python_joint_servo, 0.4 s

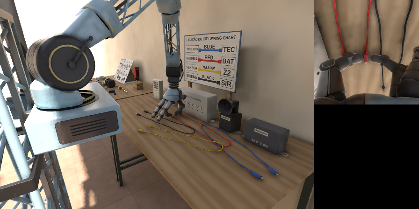R joints -18 51 15 107 -24 28 -135, 591 315 18, -5 -1 -100, -100 -9 5, 19, tips 0 -23 158, 30 124 157, 0 20 160, -30 124 157. Torso joints 630. Camera 78 -540 451, 41 85 -34, 89 -45 -5
arm.servo_j([-0.320, 0.887, 0.266, 1.870, -0.419, 0.486, -2.354])
arm.gripper.move(0.019)
arm.move_thumb(0.000, -0.023, 0.158)
arm.move_index(0.030, 0.124, 0.157)
arm.move_middle(0.000, 0.020, 0.160)
arm.move_ring(-0.030, 0.124, 0.157)
torso.move(0.630)

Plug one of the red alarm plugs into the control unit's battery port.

arm.servo_j([-0.317, 0.903, 0.269, 1.863, -0.421, 0.481, -2.356])
arm.gripper.move(0.020)
